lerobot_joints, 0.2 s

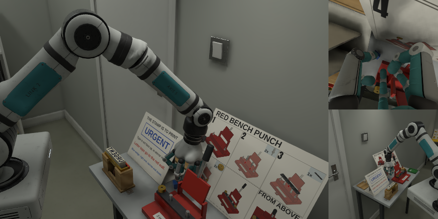R joints -4 40 94 3 54 106, 594 53 68, -15 4 -99, -25 -97 0, 34, tips 0 -35 147, 25 -8 108, 12 16 147, -12 16 147, -24 -8 107. Torso joints 642. Base. Camera 322 -639 687, 25 86 -44, 96 -27 2
{"j1.pos": -4.2, "j2.pos": 40.2, "j3.pos": 94.4, "j4.pos": 3.4, "j5.pos": 54.1, "j6.pos": 106.2, "grip.pos": 21, "thumb_x.pos": 0.0, "thumb_y.pos": -34.6, "thumb_z.pos": 146.9, "index_x.pos": 25.5, "index_y.pos": -8.2, "index_z.pos": 108.3, "middle_x.pos": 12.0, "middle_y.pos": 16.3, "middle_z.pos": 146.8, "ring_x.pos": -11.6, "ring_y.pos": 16.3, "ring_z.pos": 146.9, "little_x.pos": -24.1, "little_y.pos": -8.5, "little_z.pos": 107.2, "t1.pos": 641.9, "forward.pos": 0.0, "left.pos": 0.0, "turn_left.pos": 0.0}

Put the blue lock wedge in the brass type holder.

{"j1.pos": -3.8, "j2.pos": 41.3, "j3.pos": 95.8, "j4.pos": 4.6, "j5.pos": 51.2, "j6.pos": 101.5, "grip.pos": 22, "thumb_x.pos": 0.0, "thumb_y.pos": -34.6, "thumb_z.pos": 147.0, "index_x.pos": 25.9, "index_y.pos": -7.9, "index_z.pos": 108.2, "middle_x.pos": 12.1, "middle_y.pos": 16.4, "middle_z.pos": 146.8, "ring_x.pos": -11.2, "ring_y.pos": 15.7, "ring_z.pos": 147.8, "little_x.pos": -24.2, "little_y.pos": -8.5, "little_z.pos": 107.4, "t1.pos": 642.0, "forward.pos": -0.1, "left.pos": 0.0, "turn_left.pos": 0.0}
